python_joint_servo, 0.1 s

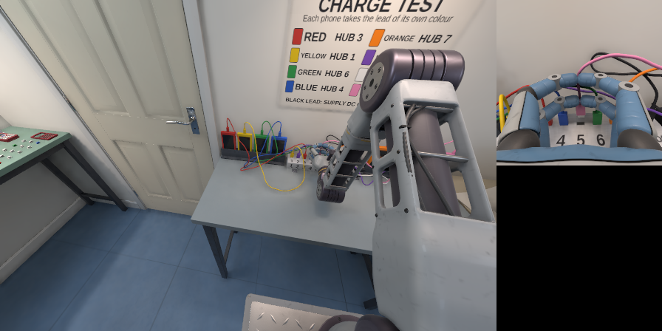R joints 4 56 122 -3 -92 91, 947 -36 961, 100 -2 6, -2 -100 -2, 0, tips 19 -9 131, 18 6 131, -18 9 130, -18 -7 130. Torso joints 438. Base. Head 9 42. Camera 282 203 1415, 73 11 -67, 15 -99 0
arm.servo_j([0.071, 0.982, 2.123, -0.049, -1.599, 1.594])
arm.gripper.move(0.000)
arm.move_thumb(0.019, -0.009, 0.131)
arm.move_index(0.018, 0.006, 0.131)
arm.move_middle(-0.018, 0.009, 0.130)
arm.move_ring(-0.018, -0.007, 0.130)
torso.move(0.438)
base.move(0.000, 0.000, 0.000)
head.move(0.151, 0.740)

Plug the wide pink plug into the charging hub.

arm.servo_j([0.074, 0.983, 2.128, -0.061, -1.589, 1.605])
arm.move_thumb(0.019, -0.005, 0.128)
arm.move_index(0.018, 0.000, 0.128)
arm.move_middle(-0.018, 0.005, 0.128)
arm.move_ring(-0.018, -0.003, 0.128)
head.move(0.150, 0.740)
